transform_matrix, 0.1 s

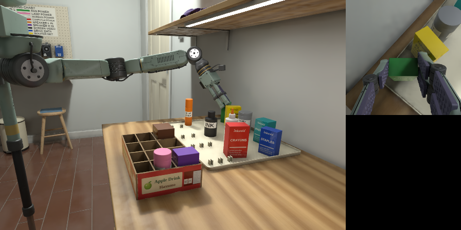R 966 1 894, 43 -48 -77, -74 -67 0, 43. Base. Camera 495 -831 1082, 26 93 -26, 96 -27 2
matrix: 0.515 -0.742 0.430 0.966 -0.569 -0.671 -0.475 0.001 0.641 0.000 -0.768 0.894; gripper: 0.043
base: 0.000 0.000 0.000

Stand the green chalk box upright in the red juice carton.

matrix: 0.514 -0.742 0.431 0.945 -0.570 -0.671 -0.475 -0.005 0.641 -0.002 -0.767 0.914; gripper: 0.033
